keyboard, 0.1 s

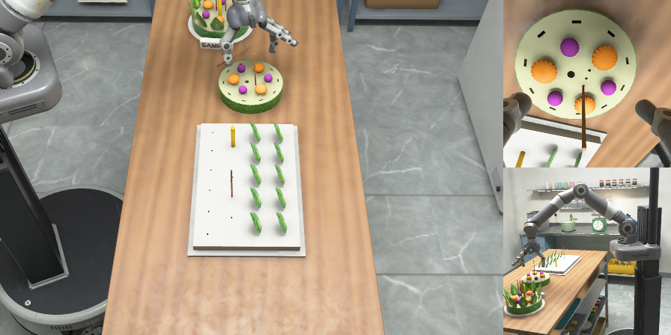R 16 1149 1296, 13 98 -13, 94 -9 33, 113, tips 0 -72 176, 30 125 157, 0 64 178, -30 124 157. Base. Camera 1293, 1 80 60, 100 -1 0

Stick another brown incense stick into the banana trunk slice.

> a2 r2 w3 i1 q4 x17 thumb 0 3 0 middle 0 -4 0
